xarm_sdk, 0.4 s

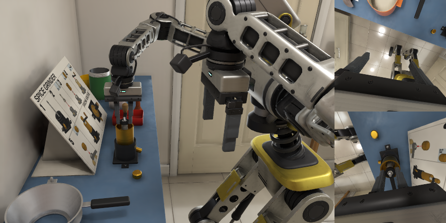R 446 -123 145, 0 0 -100, 100 -7 0, 28. L 282 272 320, 0 0 -100, 0 -100 0, 110. Base. Camera 466 743 589, -16 -89 -43, -99 17 2
right.set_servo_cartesian([446.1, -123.5, 145.0, 179.9, 0.2, 85.9])
right.set_gripper_position(214)
left.set_servo_cartesian([282.5, 272.1, 319.7, 180.0, -0.1, 0.1])
left.set_gripper_position(850)
base.move(0.0, 0.0, 0.0)

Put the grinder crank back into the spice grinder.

right.set_servo_cartesian([446.1, -123.4, 144.0, 179.9, 0.2, 85.9])
right.set_gripper_position(337)
left.set_servo_cartesian([282.4, 272.0, 319.6, 180.0, 0.0, 0.1])
base.move(-0.1, -0.1, 0.0)
